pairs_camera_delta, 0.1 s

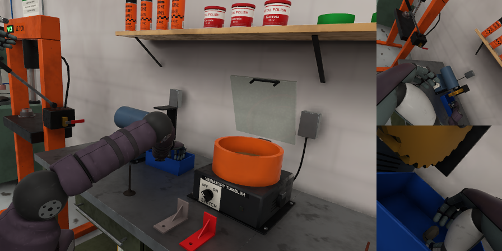R -73 185 1385, 10 84 53, 39 -52 76, 36, tips 15 17 140, 21 67 141, 4 67 140, -13 68 136, -27 70 121. L -559 -296 816, 88 26 40, 44 -10 -89, 114, tips 15 24 137, 21 -109 141, 4 -109 141, -13 -110 136, -28 -111 118. Camera 547, 7 -97 -24

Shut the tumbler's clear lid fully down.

R: position x=+3 y=-40 z=-10 thumb thumb_x=+0 thumb_y=+0 thumb_z=+0 index index_x=+0 index_y=+0 index_z=+0 middle middle_x=+0 middle_y=+0 middle_z=+0 ring ring_x=+0 ring_y=+0 ring_z=+0 little little_x=+0 little_y=+0 little_z=+0 | L: position x=+0 y=+0 z=+0 rotation rx=+0.1 ry=+0.0 rz=+0.0
